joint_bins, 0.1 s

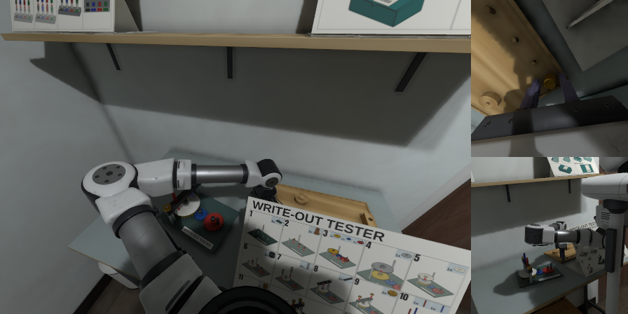R joints -63 100 94 133 86 80 51, 593 -16 929, 0 1 -100, -87 50 0, 38. Torso joints 671. Base. Camera 255 15 1474, 77 14 -63, 17 -98 0

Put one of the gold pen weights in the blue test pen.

128 128 128 128 128 128 128 0 128 128 128 128
